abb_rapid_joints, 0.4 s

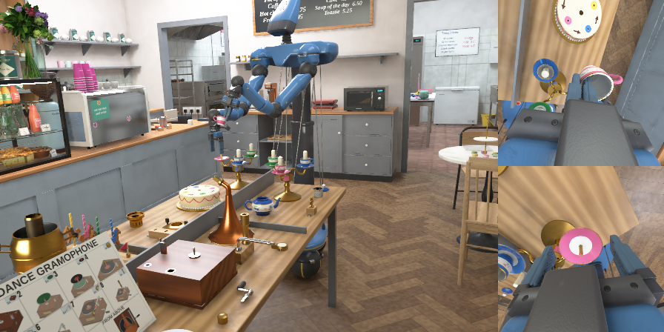R joints -15 44 53 0 -97 22, 654 -63 228, -2 0 -100, -13 -99 0, 94. L joints -11 45 88 0 -108 39, 702 96 442, 41 -9 -91, 42 -87 27, 6. Torso joints 785. Base. Camera 2258 1885 709, -68 -70 -23, -71 70 -5
T_ROB_R: MoveAbsJ [-14.7,43.6,52.9,0.5,-97.4,22.5], vmax, fine, tool0;
T_ROB_R: g_MoveTo 94.0;
T_ROB_L: MoveAbsJ [-10.8,44.8,87.9,0.5,-108.0,39.2], vmax, fine, tool0;
T_ROB_L: g_MoveTo 6.3;
Set_torso [784.9];
Set_base [0.0,0.0,0.0];

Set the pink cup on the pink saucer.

T_ROB_R: MoveAbsJ [-10.4,37.0,69.0,-2.4,-106.4,26.0], vmax, fine, tool0;
T_ROB_L: MoveAbsJ [-15.2,43.3,76.8,2.5,-105.8,32.3], vmax, fine, tool0;
T_ROB_L: g_MoveTo 3.9;
Set_base [-0.2,0.2,0.0];
